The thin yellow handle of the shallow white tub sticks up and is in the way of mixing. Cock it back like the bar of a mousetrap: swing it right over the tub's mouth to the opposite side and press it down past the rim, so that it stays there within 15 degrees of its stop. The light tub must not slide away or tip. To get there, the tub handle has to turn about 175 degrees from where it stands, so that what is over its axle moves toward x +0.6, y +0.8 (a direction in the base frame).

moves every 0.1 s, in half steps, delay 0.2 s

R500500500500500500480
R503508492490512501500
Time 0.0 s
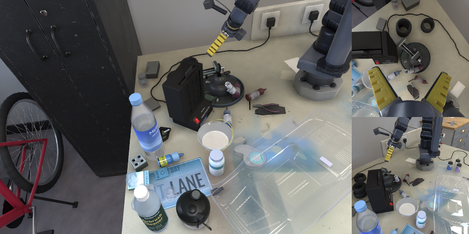C548 R522607423465588533566497575088e569527419

R508518476476530501460
R509524463465542501471
R509526455458550502467
R509526452453554501500
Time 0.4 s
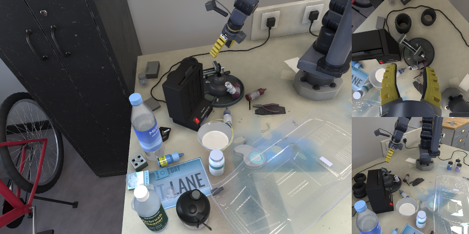C548 R523611419470592525579509561045e567528420

R509524452453554498469
R508524453453554498500
R509524455455554496500
R512526455455554494500
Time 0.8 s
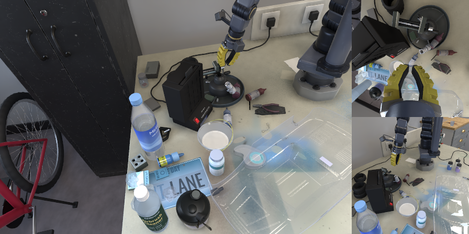C548 R525616408477597503596523519000e563530423

R512526455453554492500
R512528458453554492500
R512528458453552492500
R509530455456554492500
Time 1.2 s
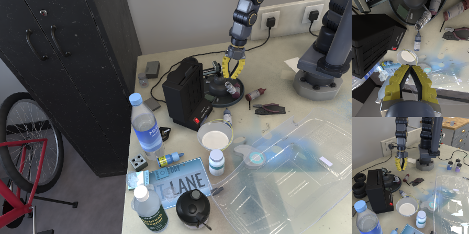C548 R528622398478595478595516472000e561535428

R508532453456556489500
R509536452459554489500
R507542449462556489500
R508552448468556487500
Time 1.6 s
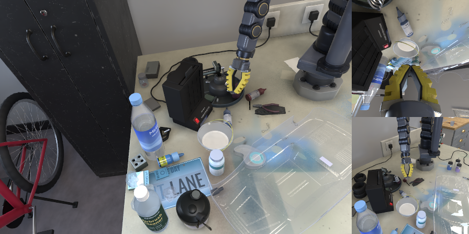C548 R529629388470586459575494434000e557543429

R507558449473552487500
R504548460482540493500
R505530479490522496500
R503516489496510499500
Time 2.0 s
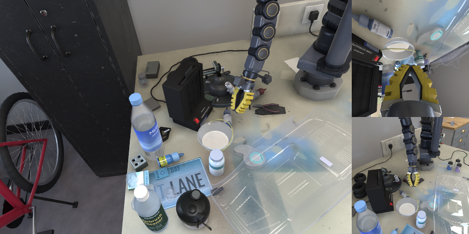C548 R530640378461580455544473414000e551556421

R503510494499504499500
R501506496499502499500
R500502497
hold
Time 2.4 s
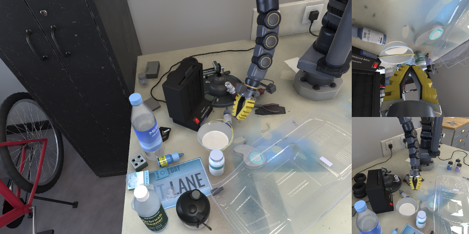C548 R531643376459579455539471413000e550559419

hold
R504522504
R507544510500500503500
R505554511498498507500
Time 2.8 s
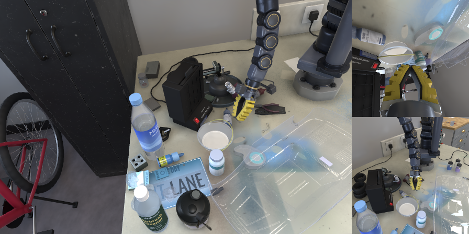C548 R531646377459579455539471413000e549561420

R504552510498498507500
R497542506498498507500
R491532503498498507500
R487520498
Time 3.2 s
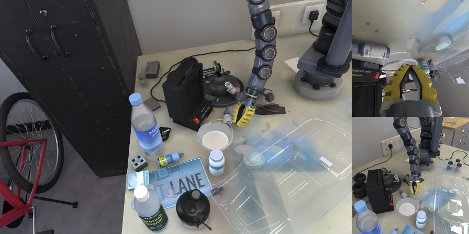C548 R531656379456577454542472414000e545574422

R483508497
R483494497
R483484497
R482476495504504501500
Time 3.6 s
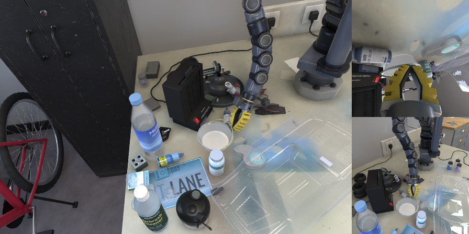C548 R528658378455576453543472414000e543576422

R479472495508506500500
R476472495513506493500
R473476495517508483500
R472480494520508481500
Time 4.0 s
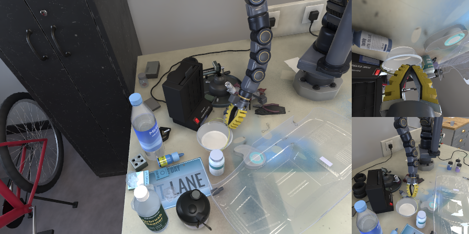C548 R523652377456581461538477411000e545567416

R466480491522508479500
R465486489522508479500
R463490488522508479500
R463496488522506479500
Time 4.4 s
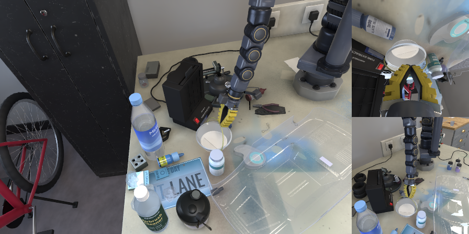C548 R515648375468592477530487406000e546557400

R463502488522506479500
R465508489522504476500
R465510489519502476500
R469516491515500475500
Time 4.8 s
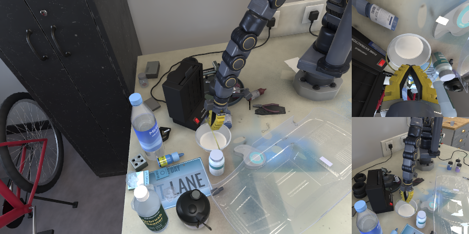C548 R509648373482598492525496403000e544560387

R470518492510500476500
R477518494506500480500
R483516497505500485500
R490508498502500490500
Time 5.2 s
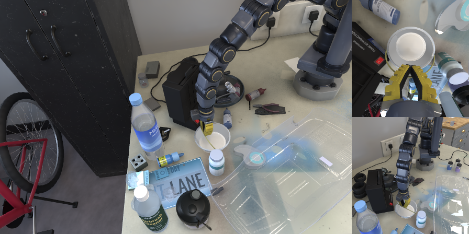C548 R502652371500600500525500403000e535569388

R496504501
hold
hold
hold
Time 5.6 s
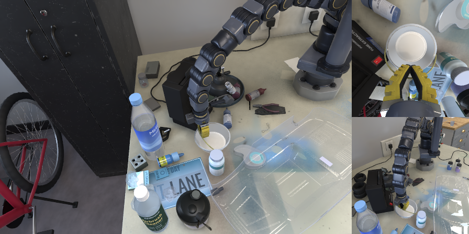C548 R501653371504600501525500403000e532572389

R503494500
R506486500
R503474500
R494468500
R483480497
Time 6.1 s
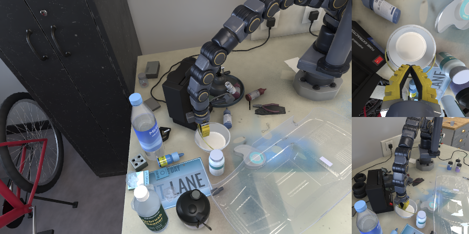C548 R502651371503600501525500403000e533569388

R473498495
R472512494501500499500
R479518495503500497500
R480520494501500496500
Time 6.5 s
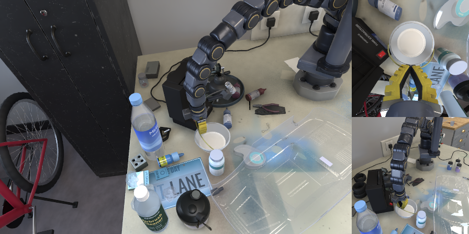C548 R497649370504600501525500403000e530572389

R482526495503500494500
R483524494
R487524496503500497500
R494514500
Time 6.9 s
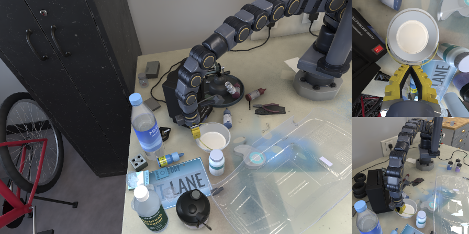C548 R494653369507600503525501403000e526581390

R499506499
hold
hold
hold
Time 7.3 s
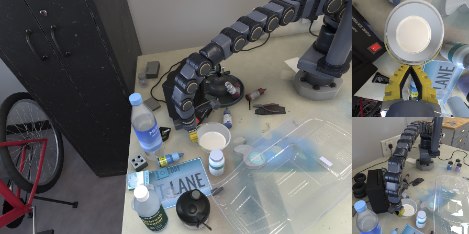C548 R492655369508600504525502403000e525584389

R497496500
R497494500
R499500501500502500500
R499506501
R497510500500500497500
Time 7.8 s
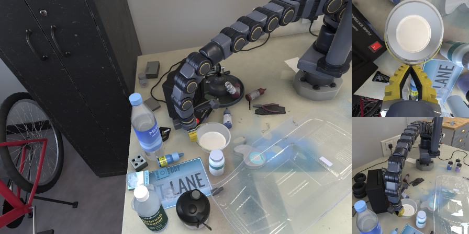C548 R492655369508600504524502403000e525584390

R496514499
R497518497
R499522499500500497500
R499526501501500496500
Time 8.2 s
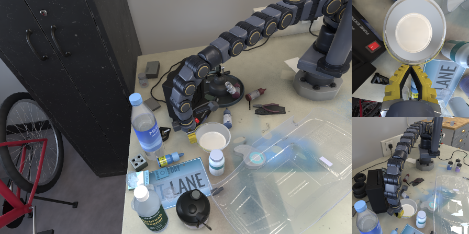C548 R491658368509599504524502403000e524588390

R499526501
R500522500
R504522501
R503514500
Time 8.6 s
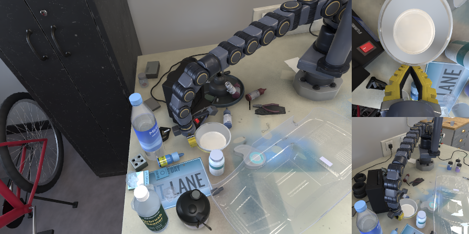C548 R491663368511599505525502403000e523595389

R500504500
hold
hold
R493480498497500506500
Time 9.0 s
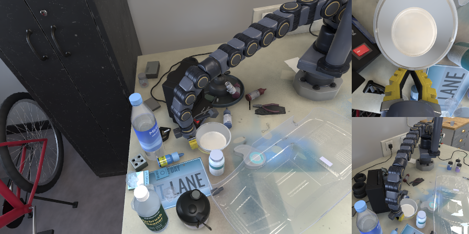C548 R492665368511599505525502403000e524596389

R490456496494500511500
R500432497493500513500e517416512
R509418497491500517539e530398510
R525418503491500517500e548390507
